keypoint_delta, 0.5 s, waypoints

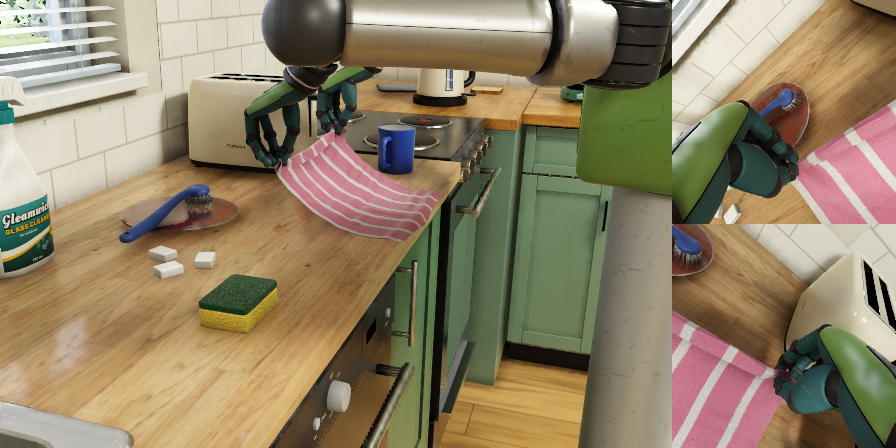R 5 275 1383, 0 100 0, -93 0 37, 0, tips 16 47 121, 21 61 125, 4 57 124, -13 56 121, -27 59 109. L -99 279 1162, 1 100 -1, 93 -1 -38, 0, tips 15 -34 124, 21 -46 124, 4 -46 124, -13 -47 122, -28 -49 109. Camera 391, 0 32 95, 100 -1 0

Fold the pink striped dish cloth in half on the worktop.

R500493500498501499498500499t501509496i499492498m500499499l500501500 L499493499499501501499501501t502479492i498511495m500504498r500499500l500500500
